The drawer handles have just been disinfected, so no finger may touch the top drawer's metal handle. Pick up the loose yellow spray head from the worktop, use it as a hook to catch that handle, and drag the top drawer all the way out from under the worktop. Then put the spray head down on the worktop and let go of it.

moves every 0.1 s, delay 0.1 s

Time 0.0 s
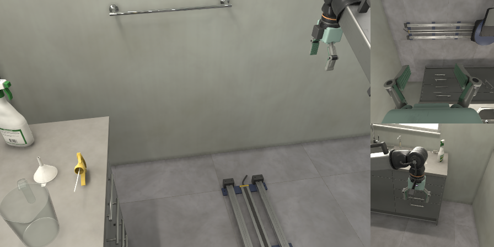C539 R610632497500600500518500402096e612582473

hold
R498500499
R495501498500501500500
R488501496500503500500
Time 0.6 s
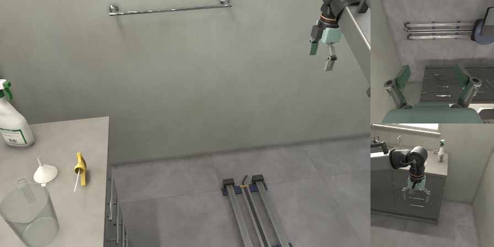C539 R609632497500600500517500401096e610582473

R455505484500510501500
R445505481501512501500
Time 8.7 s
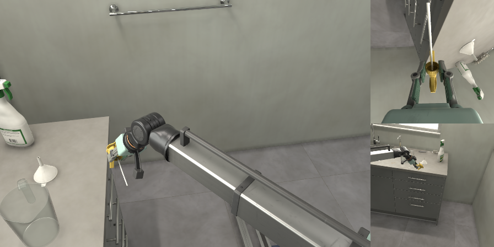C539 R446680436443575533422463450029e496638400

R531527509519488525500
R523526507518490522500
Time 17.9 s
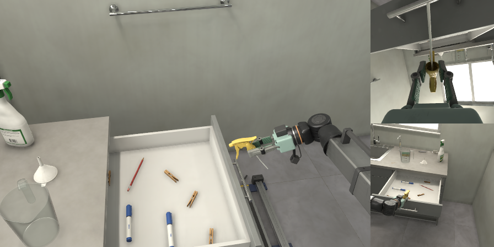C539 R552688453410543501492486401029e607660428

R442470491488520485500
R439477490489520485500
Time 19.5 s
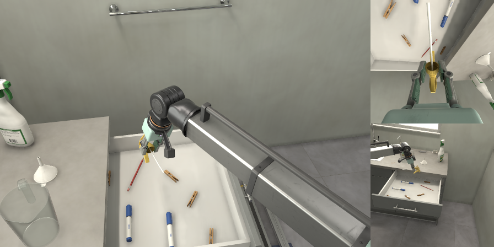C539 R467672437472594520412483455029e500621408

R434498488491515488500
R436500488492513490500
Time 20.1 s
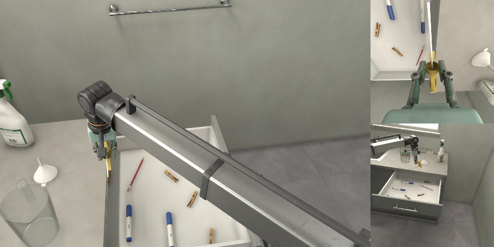C539 R435672431494599510403496478029e458618410

R453514494497505497500
R462518494498503498500
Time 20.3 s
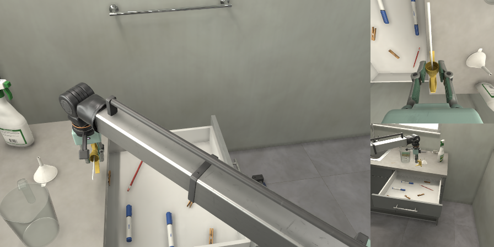C539 R426673430497600509402499482029e447619410

R474520496
R484521498499501499500
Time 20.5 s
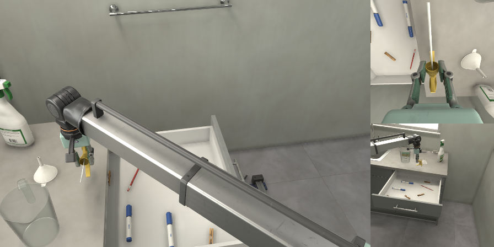C539 R419676429499600507401500484029e440621410

R492519499
R496517499
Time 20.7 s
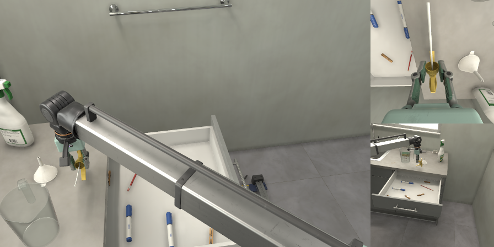C539 R416680428500600507401501484029e436624410

R498511499
R499506500
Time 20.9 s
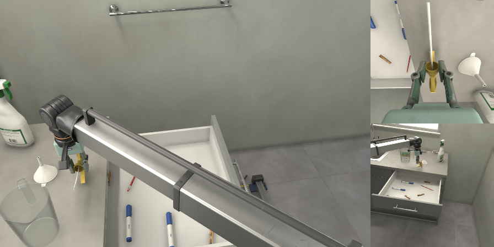C539 R415683428500600506401501485029e435627410

R500503500
hold
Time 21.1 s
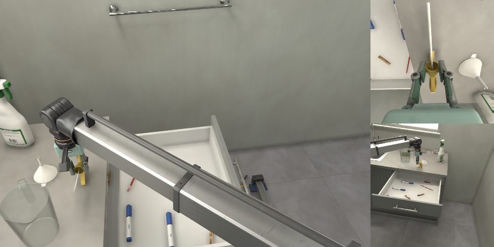C539 R415684428500600506401501485029e435628410

hold
hold
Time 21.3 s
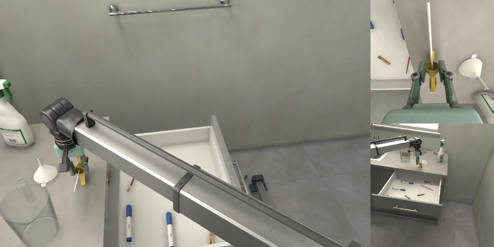C539 R415684428500600506401501485029e435629410

R500500500500500500540
hold
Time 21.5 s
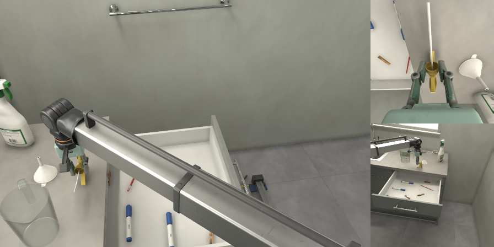C539 R415684428500600506401501485029e435629410

hold
hold
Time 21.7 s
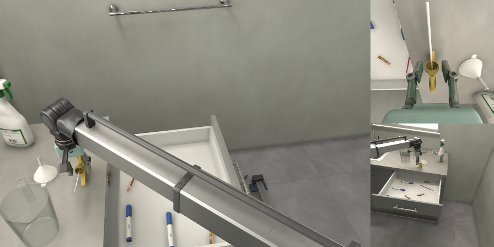C539 R415684428500600506401501485056e435629410

hold
hold
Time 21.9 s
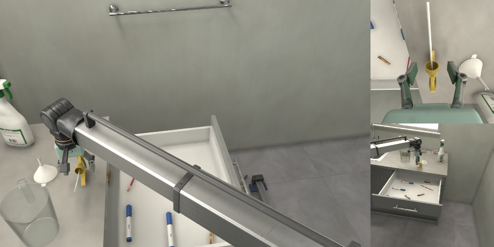C539 R415684428500600506401501485069e435629410

R500499500
R500496500
R500491500
R500481499
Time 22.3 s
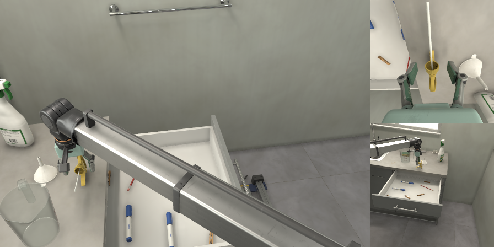C539 R415684428500600506401501485069e435628410

R501470498500500500527
R506460498
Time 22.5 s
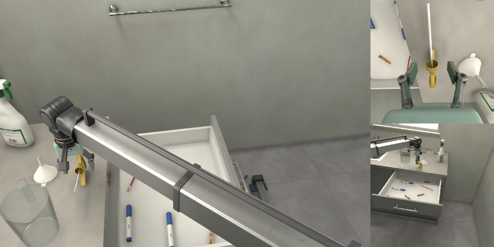C539 R415682428500600506401501485069e435626410

R511453498
R516451499
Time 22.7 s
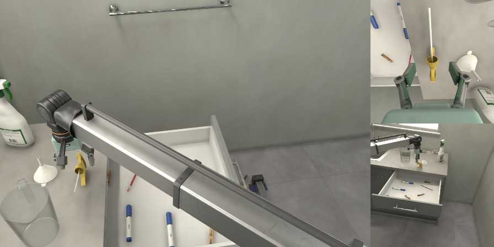C539 R415676427500600506401501485085e435621410

R518452499
R516463500
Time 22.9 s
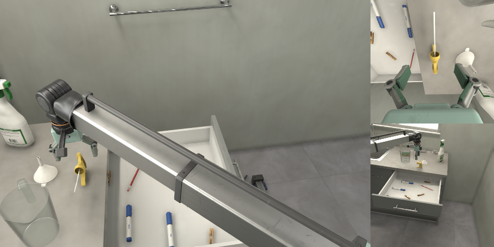C539 R418668427500600506401501485096e438613409

R511474500
R506487500
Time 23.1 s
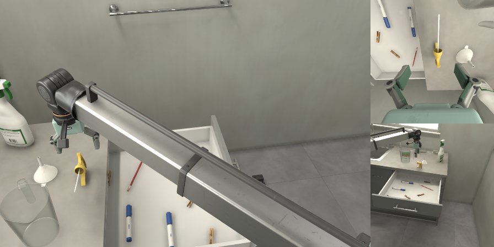C539 R420660427500600506401501485096e440607409

hold
hold
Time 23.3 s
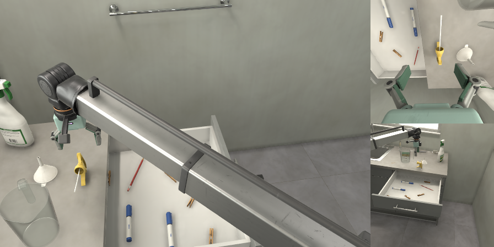C539 R422657427500600506401501485096e442604409

hold
hold
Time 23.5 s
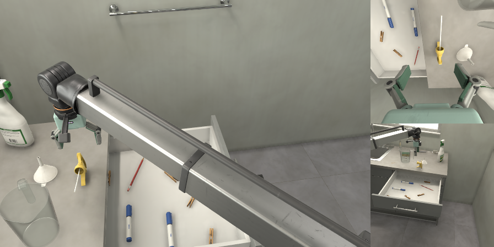C539 R422657427500600506401501485096e442604409

hold
hold
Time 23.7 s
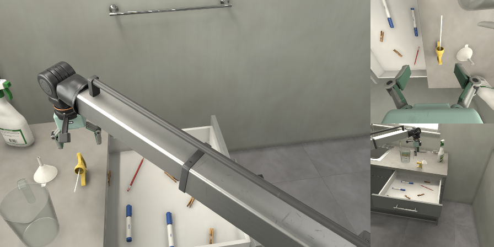C539 R422657427500600506401501485096e442604409

hold
hold
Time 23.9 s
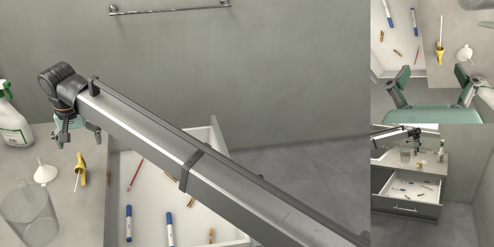C539 R422657427500600506401501485096e442604409

hold
hold
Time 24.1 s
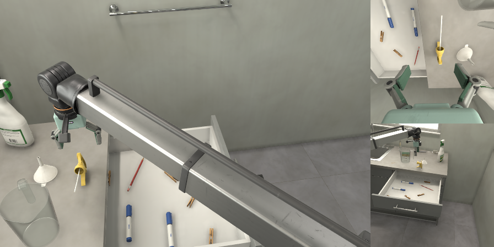C539 R422657427500600506401501485096e442604409

done
